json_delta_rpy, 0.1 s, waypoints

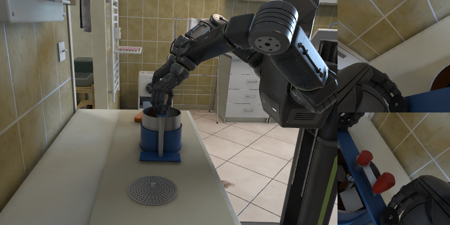R 535 -59 999, -1 -1 -100, 89 46 -2, 21, tips 12 24 104, 17 58 105, 3 56 105, -11 51 102, -23 53 92. L 536 140 998, -1 -1 -100, -89 -45 2, 20, tips 10 -23 104, 18 -56 105, 3 -55 105, -10 -51 102, -23 -53 92. Base. Camera 538 997 1275, -3 -95 -32, -100 1 4

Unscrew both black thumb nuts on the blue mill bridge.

{"right": {"position": {"x": 1.2, "y": -1.8, "z": 0.3}, "rotation": {"roll": 0.8, "pitch": -0.9, "yaw": 22.7}, "grip": 0.29, "thumb": {"thumb_x": 0.9, "thumb_y": -2.0, "thumb_z": 0.1}, "index": {"index_x": 0.5, "index_y": 0.5, "index_z": 0.0}, "middle": {"middle_x": 0.1, "middle_y": 1.7, "middle_z": 0.1}, "ring": {"ring_x": 0.0, "ring_y": 3.7, "ring_z": -0.1}, "little": {"little_x": 0.0, "little_y": 3.8, "little_z": 0.0}}, "left": {"position": {"x": 0.3, "y": -1.6, "z": 1.2}, "rotation": {"roll": 0.9, "pitch": -0.9, "yaw": 23.1}, "grip": 0.28, "thumb": {"thumb_x": 0.5, "thumb_y": 0.7, "thumb_z": 0.0}, "index": {"index_x": -0.4, "index_y": -2.6, "index_z": 0.0}, "middle": {"middle_x": -0.1, "middle_y": -2.6, "middle_z": 0.0}, "ring": {"ring_x": 0.0, "ring_y": -3.0, "ring_z": 0.0}, "little": {"little_x": 0.0, "little_y": -2.5, "little_z": 0.0}}, "base": {"forward": -0.2, "left": 0.4, "turn_left": 0.0}}
